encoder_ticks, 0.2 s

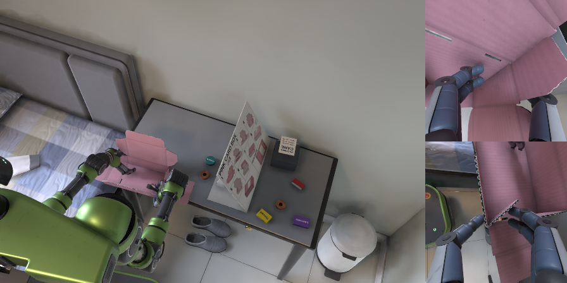R joints 5 4 84 26 -109 -6, 493 -146 47, 36 44 -82, 93 -17 31, 40, tips 0 -29 146, 12 28 146, -12 28 147. L joints -15 10 70 -9 -26 -123, 619 26 36, 27 -51 -82, 92 40 5, 42, tips 0 30 146, 12 -29 147, -12 -29 147. Torso joints 686. Base. Camera -199 -528 1633, 54 10 -84, 20 -98 1
2107,2089,3001,2344,806,1977,40,0,-29,146,12,28,146,-12,28,147,1880,2156,2845,1940,1747,646,42,0,30,146,12,-29,147,-12,-29,147,686,0,0,2048

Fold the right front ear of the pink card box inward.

2086,2083,3013,2355,808,1999,40,0,-29,146,12,29,147,-12,28,146,1876,2155,2822,1904,1770,672,48,0,29,145,12,-43,150,-12,-29,147,685,0,0,2048
